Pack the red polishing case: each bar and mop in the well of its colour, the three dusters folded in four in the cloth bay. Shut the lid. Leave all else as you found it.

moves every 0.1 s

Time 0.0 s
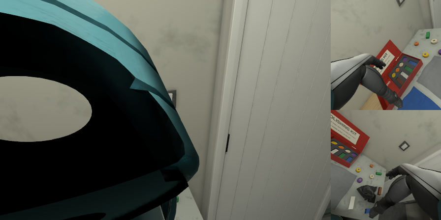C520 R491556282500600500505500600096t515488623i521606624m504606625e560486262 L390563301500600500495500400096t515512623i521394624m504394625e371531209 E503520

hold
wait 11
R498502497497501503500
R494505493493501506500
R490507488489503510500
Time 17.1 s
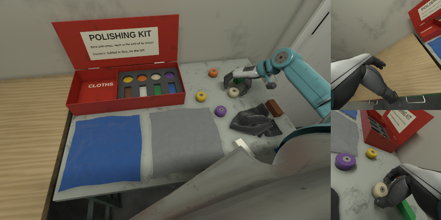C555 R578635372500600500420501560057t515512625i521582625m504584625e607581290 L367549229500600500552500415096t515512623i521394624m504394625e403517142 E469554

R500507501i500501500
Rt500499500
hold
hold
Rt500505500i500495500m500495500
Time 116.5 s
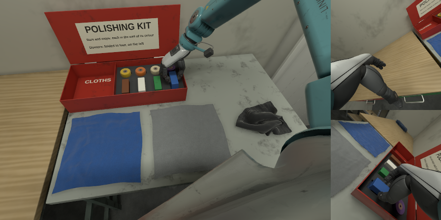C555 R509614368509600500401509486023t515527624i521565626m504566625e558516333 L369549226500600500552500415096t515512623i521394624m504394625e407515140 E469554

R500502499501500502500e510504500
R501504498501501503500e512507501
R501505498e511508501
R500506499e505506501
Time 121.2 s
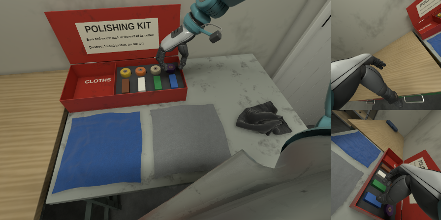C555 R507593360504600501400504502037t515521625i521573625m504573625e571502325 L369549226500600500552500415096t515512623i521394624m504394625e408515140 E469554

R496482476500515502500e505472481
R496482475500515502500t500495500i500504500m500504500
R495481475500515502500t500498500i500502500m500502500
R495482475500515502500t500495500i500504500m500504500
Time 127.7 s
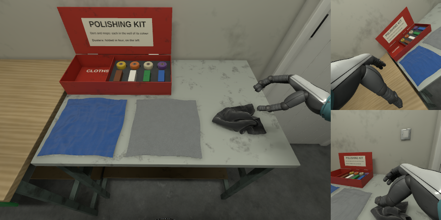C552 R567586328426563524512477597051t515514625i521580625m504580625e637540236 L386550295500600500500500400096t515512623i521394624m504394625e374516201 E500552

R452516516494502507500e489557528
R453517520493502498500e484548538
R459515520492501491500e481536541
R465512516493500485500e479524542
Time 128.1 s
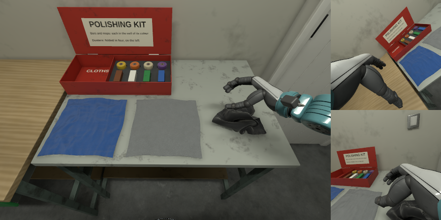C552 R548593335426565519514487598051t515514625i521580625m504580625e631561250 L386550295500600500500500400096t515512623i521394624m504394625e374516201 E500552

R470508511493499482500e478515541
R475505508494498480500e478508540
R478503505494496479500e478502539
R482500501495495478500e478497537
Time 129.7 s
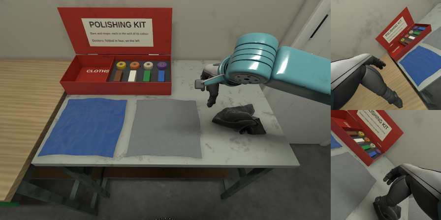C552 R533591335500600500494500600051t515514625i521580625m504580625e604556289 L386550295500600500500500400096t515512623i521394624m504394625e374516201 E500552

R500500500
hold
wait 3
R499500501
hold
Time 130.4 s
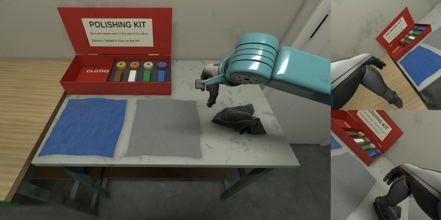C552 R533591335500600500494500600051t515514625i521580625m504580625e604556289 L386550295500600500500500400096t515512623i521394624m504394625e374516201 E500552

hold
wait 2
L501502501
L502505504499500499500
L503510507498500498500e494507511
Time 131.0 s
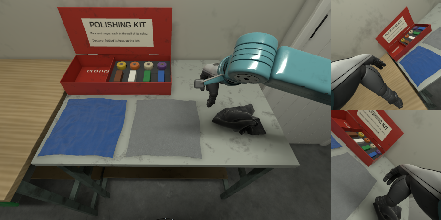C552 R533591335500600500494500600051t515514625i521580625m504580625e604556289 L387551296501600499500499400096t515512623i521394624m504394625e374516202 E500552

L505515511497500498500e490514517
L508520514496500498500e488517522
L511524517496501498500e488518527
L515528520496501498500e488522531
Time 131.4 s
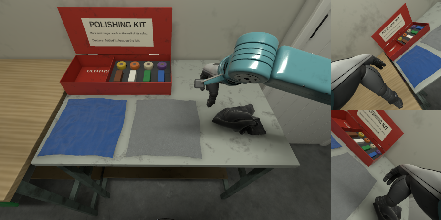C552 R533591335500600500493500600051t515514625i521580625m504580625e604556289 L390559301504600494500494400096t515512623i521394624m504394625e369522211 E500552

R500501500 L520530523495501498500e489525538
L525532526495501498500e491527543
L530532528495501499500e495528548
L535532528496501500500e499529551
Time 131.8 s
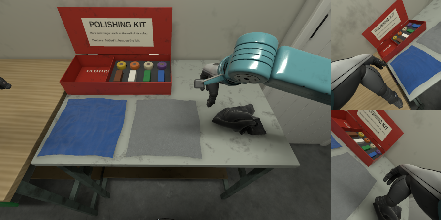C552 R533591335500600500494500600051t515514625i521580625m504580625e604556289 L400571311506599487498487401096t515512623i521394624m504394625e366533228 E500552

L540532528497501501500e503530552
L545529528498501501500e509528553
L550525527500502502500
L554522525501502502500
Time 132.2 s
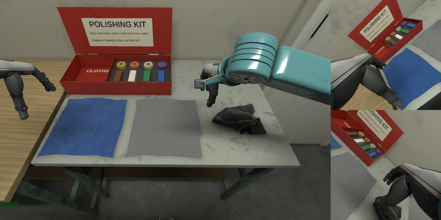C552 R533591335500600500494500600051t515514625i521580625m504580625e604556289 L418584322504599483497484401096t515512623i521394624m504394625e369545251 E500552

L556519522502501502500
L557515519503501502500e528519548
L556511516505502502500
L554508513506502502500
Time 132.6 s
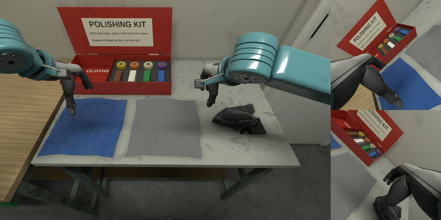C552 R533591335500600500494500600051t515514625i521580625m504580625e604556289 L441590331501599487495487401096t515512623i521394624m504394625e380554271 E500552

L551505509506501501500
L547502506506501500500
L541501504505501500500
L534500502505501500500e522503518
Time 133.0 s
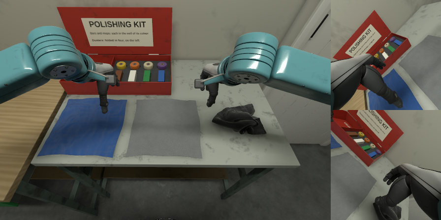C552 R533591335500600500494500600051t515514625i521580625m504580625e604556289 L461591334500600495494495400096t515512623i521394624m504394625e393559283 E500552

L526499501504501500500
L518498500503501499500
L510499500
hold
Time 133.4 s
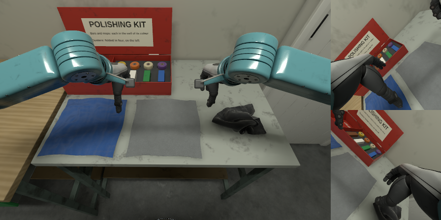C552 R533591335500600500494500600051t515514625i521580625m504580625e604556289 L469591335500600500493500400096t515512623i521394624m504394625e399559288 E500552

hold
L500501500
hold
Lt500498500i500501500m500501500
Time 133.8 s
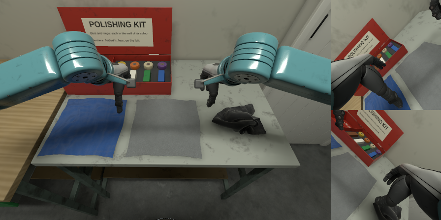C552 R533591335500600500494500600051t515514625i521580625m504580625e604556289 L469591335500600500493500400096t515512623i521394624m504394625e399559288 E500552

R499503500 L500501500t500499500
R499506500 L501504500t500498501i500502501m500503500
R498511500 L501508500
R498514500 L502510500t500496501i500504501m500503500
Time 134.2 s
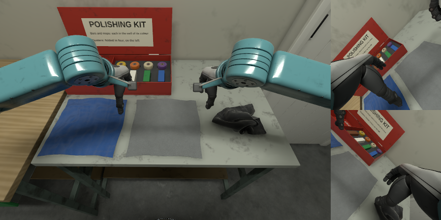C552 R532594335500600500494500600051t515514625i521580625m504580625e604557289 L469593335500600500493500400096t515510624i521396625m504396625e399560287 E500552

R497517500 L502512500t500494501i500504501m500501500
R497518499 L502512500t500489502i500507501m500502500
R497518500 L502513500t500497500i500503500m500505500
R497518500 L503512500501500500500t500492501i500505501m500504500
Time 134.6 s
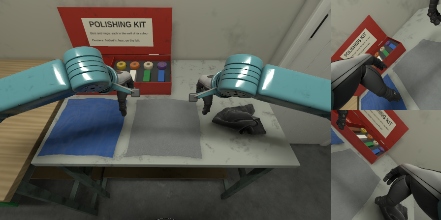C552 R531602335500600500493500600051t515514625i521580625m504580625e603561288 L470599335500600500493500400085t516502625i521403626m504400625e400563287 E500552

R497518500 L503513500t500501499i500500499m500502500
R498518500e499505498 L502513500t500498499i500503499m500505500
R497518500 L502512500m500505500
R497517500t500501500 L502512500t499496500i500504500m500505500
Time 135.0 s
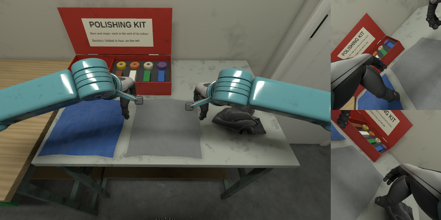C552 R530609335500600500494500600051t515514625i521580625m504580625e602564288 L471604335500600500493500400078t516499624i521406625m504405625e400566286 E500552

R497518499500499500500 L502513500i500504500m500505500
R498518500 L502513500t500491501i500507501m500503500
R498518500 L502512500t501478499i500514500m500507500
R498517500 L502513500t500497500i500504500m500504500
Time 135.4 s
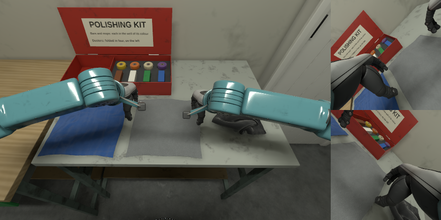C552 R529617335500600500493500600050t515514625i521580625m504580625e601568286 L472609335500600500493500400056t516485625i521417626m504411625e401568285 E500552

R499513500 L502513500t500501499i500501499m500505500
R499511500 L503513500t500500499i500503500
R500509500 L503512500t500501500i500502500m500505500
R500509500 L502512500t500499500i500503500m500503500e502502501
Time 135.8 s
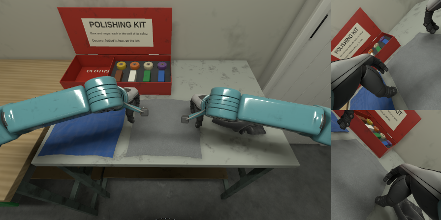C552 R529621335500600500493500600050t515514625i521580625m504580625e600570286 L473614335500600500493500400055t515487624i521419625m504416625e402571285 E500552

R499509499 L502512500t500499500i500502500m500505500
R499509499 L501513500t500497500m500501500
R500509500 L501516500t500488499i500507499m500503499
R500509500 L501520500t500498500i500502500m500501500
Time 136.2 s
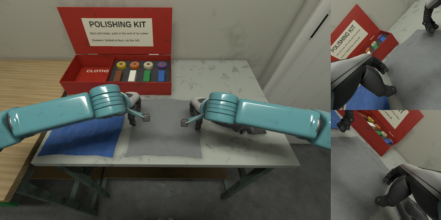C552 R528625334500600500493500600050t515514625i521580625m504580625e600572285 L474620335500600500493500400045t515482624i521423625m504419625e403572284 E500552

R500509500 L501521500t500491499i500506499m500505499
R500508500e499500500 L500520500t500505501i500497501m500501501
R500506500 L500515500
R500503500 L500509500
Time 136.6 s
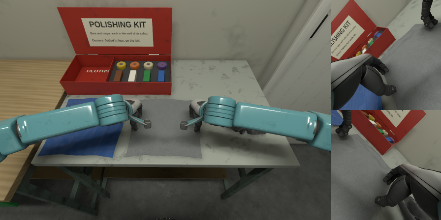C552 R528628335500600500493500600050t515514625i521580625m504580625e599573285 L474628335500600500493500400048t515484625i521422626m504420626e404576283 E500552

R500502500 L500504500t500503500
hold
hold
L500500500
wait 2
R500501500 L500501500
R500502500 L500502500
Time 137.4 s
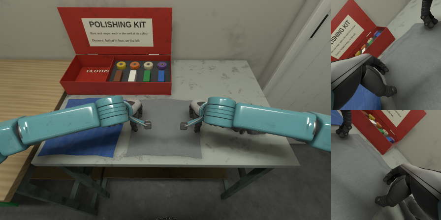C552 R528628335500600500493500600050t515514625i521580625m504580625e599573285 L474628335500600500493500400050t515486625i521421626m504420626e404576282 E500552

R500504500 L500504500
R500504500500501500500 L500504500
R500504500 L500504500
R500503501 L500503500500499501500
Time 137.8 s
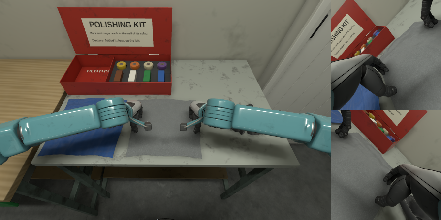C552 R528630335500600500494500600050t515514625i521580625m504580625e599574284 L474630335500600500493500400050t515486625i521421626m504420626e404577282 E500552

R500503501 L500503500
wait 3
Rm501500500 Lm499501500
R501502500t500502500i500497500m501497500 L500502500t500497500i500502500m500503500
Rt500505499m500498500 Lt500494499i500505499m500502499
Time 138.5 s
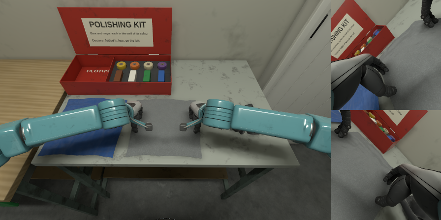C552 R528631335500600500494500600050t515514625i521579625m504579625e599574284 L474631335499600501493501400049t515486625i521421626m504421626e404577282 E500552

Rt501514498i499492499m500496499 Lt501488499i500508499m500504499
R500502500t501522496i499487498m500493499 Lt501485498i500510498m500505499
Rt502522495i499486497m500492498 Lt501486498i500509499m500505500
Rt501514497i500490499m500492499 Li500507499m500505500
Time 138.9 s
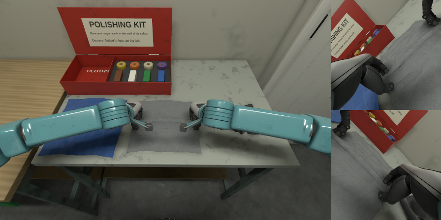C552 R528631335500600500494500600021t516533621i520567623m504572624e599574284 L474631335499600500494500400028t516472623i521431624m504426624e404578282 E500552

Rt500503500i500496500 Lt500496499m500504500
Rt499496502i500501501m500497501 Lt499501500i500502500m500503500
Rt499494502i500502501 Lt499502501
Rt499494502i500503501m500500501 Lt499503502i500499501
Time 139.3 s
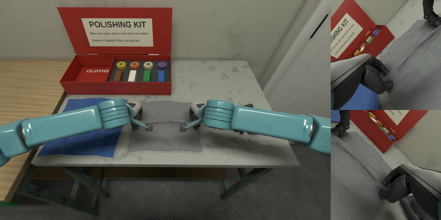C552 R528631335500600500494500600015t516535622i520564624m504568624e599574284 L474631335499600500494500400021t516469622i521435624m504430624e404578282 E500552

Rt499491502i501505501m500502501 Lt500503501m500501501
Rt499490502i501506501m500503501
Rt500491502 Lm500502500
Rt500493501i500503501 Lm500501500
